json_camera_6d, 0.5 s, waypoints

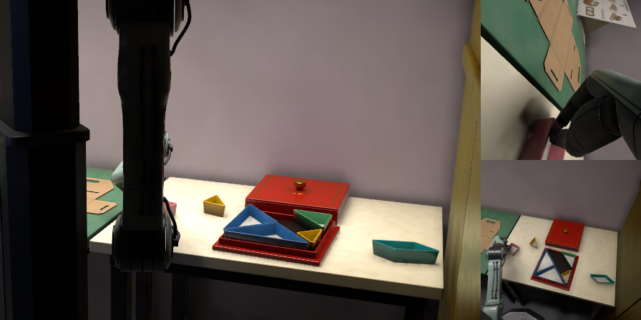R -228 100 1822, 31 64 71, -80 -23 55, 0, tips 19 46 148, 22 62 150, 8 53 81, -13 48 72. Base. Camera 609, 4 -97 -26
{"arm": {"position": [-0.228, 0.100, 1.822], "rotation": [-0.513, 0.738, -0.439, -0.801, -0.228, 0.553], "gripper": 0.000, "thumb": [0.019, 0.046, 0.148], "index": [0.022, 0.062, 0.150], "middle": [0.008, 0.053, 0.081], "ring": [-0.013, 0.048, 0.072]}, "base": [0.000, 0.000, 0.000]}

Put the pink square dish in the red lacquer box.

{"arm": {"position": [-0.210, 0.057, 1.805], "rotation": [-0.532, 0.729, -0.431, -0.785, -0.234, 0.573], "gripper": 0.000, "thumb": [0.021, 0.059, 0.144], "index": [0.024, 0.049, 0.145], "middle": [0.008, 0.053, 0.077], "ring": [-0.013, 0.050, 0.068]}, "base": [0.000, 0.000, 0.000]}
